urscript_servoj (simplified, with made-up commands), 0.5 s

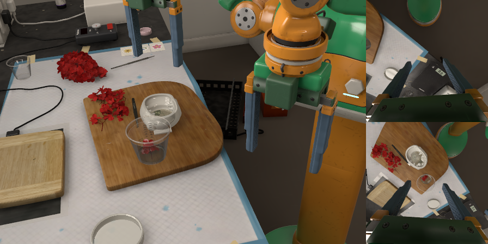R joints 13 135 9 105 139 -98 17, 251 -291 219, 0 0 -100, 0 100 0, 80. L joints 129 1 -104 64 -50 96 -119, 358 -3 185, 0 0 -100, 0 100 0, 80. Torso joints 639. Camera 772 130 551, -66 -47 -59, -55 84 -6
right: servoj([0.2246, 2.3535, 0.1649, 1.8313, 2.4316, -1.7161, 0.3021])
right: rq_move(0)
left: servoj([2.2433, 0.0129, -1.8122, 1.1174, -0.8730, 1.6831, -2.0806])
left: rq_move(0)
set_torso([0.639])

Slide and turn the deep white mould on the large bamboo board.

right: servoj([0.2200, 2.3685, 0.1779, 1.7977, 2.4457, -1.7410, 0.2885])
left: servoj([2.2549, 0.0040, -1.8013, 1.0848, -0.8675, 1.7125, -2.0909])
set_torso([0.602])
